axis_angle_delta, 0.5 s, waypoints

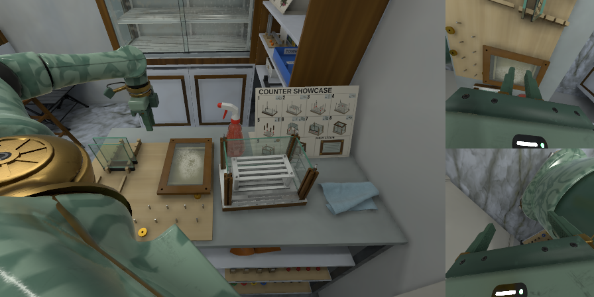R -9 -254 641, 1 0 -100, -32 95 -1, 110. L 310 614 1087, -1 0 -100, 70 71 -1, 22. Base. Camera 86 57 1517, 51 49 -71, 69 -72 0

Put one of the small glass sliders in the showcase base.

right position: 0.0 0.0 0.0
left position: -11.9 13.5 -1.9; rotation: 0.36 -0.07 -0.93 1.1
base: 0.0 0.0 0.0
